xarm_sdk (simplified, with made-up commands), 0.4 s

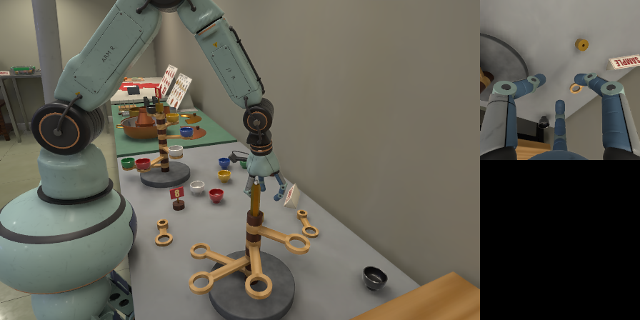R 449 -119 166, 17 6 -98, 96 20 17, 53, tips 0 -34 146, 30 18 147, -30 18 146. Base. Camera 67 -743 595, 39 83 -40, 91 -42 2
arm.set_servo_cartesian([449.3, -119.1, 165.9, 170.0, -1.5, 102.2])
arm.set_gripper_position(316)
arm.move_thumb(0.0, -34.1, 146.4)
arm.move_index(29.7, 17.6, 147.0)
arm.move_middle(-30.0, 17.5, 146.4)
base.move(0.0, 0.0, 0.0)

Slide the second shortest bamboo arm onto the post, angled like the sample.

arm.set_servo_cartesian([545.5, -95.4, 132.0, 174.0, -1.5, 101.2])
arm.set_gripper_position(317)
arm.move_thumb(0.0, -34.1, 146.5)
arm.move_index(29.6, 17.5, 147.0)
arm.move_middle(-30.3, 17.3, 146.4)
